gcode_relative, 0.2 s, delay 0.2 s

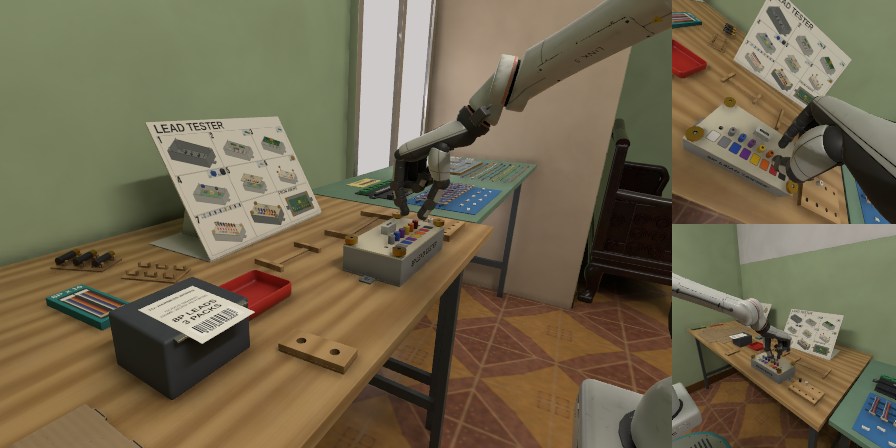R 519 -243 101, 7 1 -100, 100 -4 6, 6, tips 21 47 176, 22 86 178, 9 63 101, -14 59 90, -31 56 81. Base. Camera 255 513 317, 49 -82 -31, -85 -52 2

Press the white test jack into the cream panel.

G91 G1 X1.9 Y-45.5 Z-7.0 A0.0 B0.0 C0.0 S6.2
M100 (middle) 0.1 -1.1 0.5
M100 (ring) 0.0 -0.9 0.9
M100 (little) -0.5 -0.2 1.4
